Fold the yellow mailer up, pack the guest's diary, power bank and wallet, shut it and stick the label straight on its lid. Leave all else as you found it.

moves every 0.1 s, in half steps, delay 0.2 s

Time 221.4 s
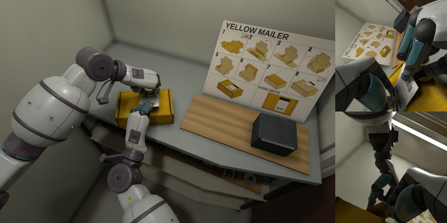C554 R478623346524530592517405526000t522546653i525562654m509556581e524636192 L479627366505592539401510488001t520457653i524427655m509445593e381609262

Rt502510497i501495499m500500499 Lt504501501i500500499
Rt502512496i501494498m500500498
R501496502t502513496i501492497 Lt505501501
R500494500t502513496i502489496
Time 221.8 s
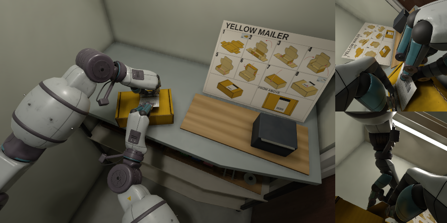C554 R478624346524530592517405527000t522547653i525563655m509556581e524636192 L479627366505592539401510488000t519457652i524427655m509445593e381609262

R502494499t501506498i501494498 Lt506502502
Rt500499500i501500500m500500501
R502496499i500501500 Lt507502502
Rt500499500
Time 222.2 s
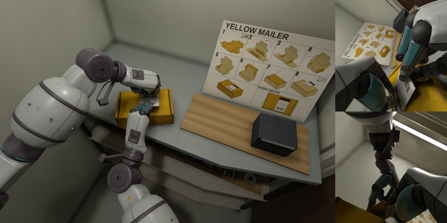C554 R478623346524530592517405527000t522548653i526564655m509556579e524636192 L479627366505592539401510488000t519456653i524427654m509445593e381609262

Ri499502500 Lt508503501
Rt500499499
Rt499496499i499505500m500500501
Rt500491499i499511500m500499506 Lt509503501
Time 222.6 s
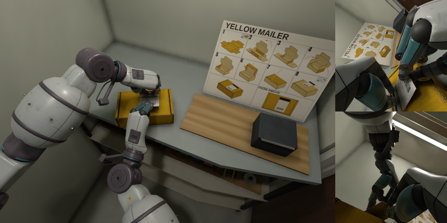C554 R478623346524530592517405527000t522545653i525565655m509556580e524636192 L479627366504592539401510488000t519456654i524427654m509445593e381609262

Rt499491500i499510500m500500507
Rt500493500m500500505 Lt509503500
Rt500496500m500500503
Rm500500503
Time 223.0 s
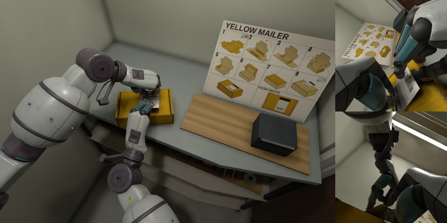C554 R479623346524530592517405527006t521537653i524573655m509555585e524636192 L479627366504592539401510488000t520457653i524427654m509445593e381609263

Rt501500500 Lt510503501
Rm500500503
Rt500502500m500500503 Lt504500501i500501500
Lt502495499i501505499m500500497
